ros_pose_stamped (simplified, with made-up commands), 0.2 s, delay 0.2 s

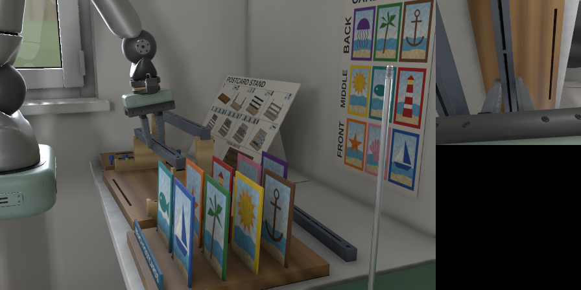R 368 3 135, 13 1 -99, -99 -5 -13, 19. Base. Camera 159 -974 348, 35 91 -22, 94 -35 0
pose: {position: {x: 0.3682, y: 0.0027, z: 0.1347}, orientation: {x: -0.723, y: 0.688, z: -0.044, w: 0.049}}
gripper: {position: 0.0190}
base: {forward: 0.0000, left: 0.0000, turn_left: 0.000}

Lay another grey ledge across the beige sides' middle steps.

pose: {position: {x: 0.3700, y: 0.0025, z: 0.1301}, orientation: {x: -0.725, y: 0.689, z: -0.010, w: 0.014}}
gripper: {position: 0.0000}
base: {forward: -0.0001, left: 0.0000, turn_left: 0.000}
